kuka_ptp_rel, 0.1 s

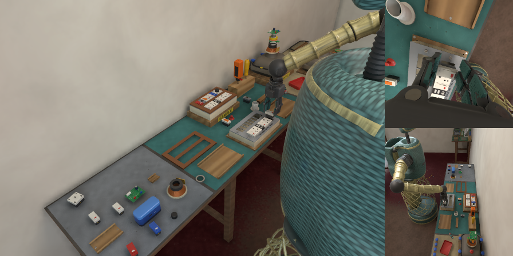R joints 113 61 42 119 -94 -61 -50, 609 -348 99, 1 0 -100, -97 -24 -1, 45. Torso joints 717. Camera -212 623 933, 68 -40 -61, -55 -84 -6

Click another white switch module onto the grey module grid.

PTP_REL {A1 -0.48, A2 -0.25, A3 -0.21, A4 -0.26, A5 -0.33, A6 0.57, A7 0.13}
GRIP(34.7)
